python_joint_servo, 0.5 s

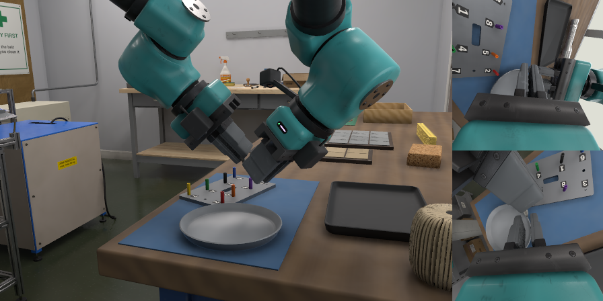R joints -9 56 68 27 63 91, 718 -41 69, -13 67 -73, 98 0 -18, 14. L joints -16 48 86 28 22 3, 728 3 91, 37 -58 -73, 12 -75 65, 4. Camera 249 -349 224, 77 60 -22, 62 -79 -2
right.servo_j([-0.165, 0.969, 1.193, 0.466, 1.097, 1.595])
right.gripper.move(0.014)
left.servo_j([-0.277, 0.833, 1.503, 0.492, 0.386, 0.046])
left.gripper.move(0.004)

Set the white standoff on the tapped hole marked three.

right.servo_j([-0.086, 0.866, 1.242, 0.440, 1.175, 1.556])
left.servo_j([-0.319, 0.895, 1.476, -0.199, 0.327, 0.440])
left.gripper.move(0.000)
